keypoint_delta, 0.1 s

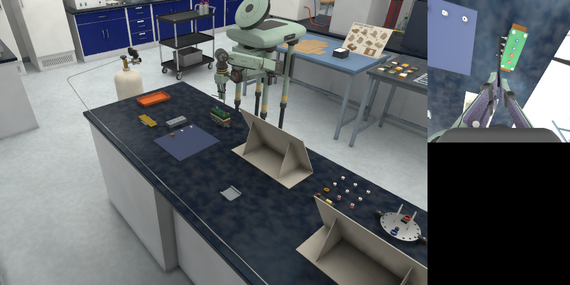R 53 813 1691, 4 100 -6, 57 2 82, 4. Base. Camera 1027, 0 56 83, 100 0 0

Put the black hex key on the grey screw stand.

R495463511501493473507495455 B500500500
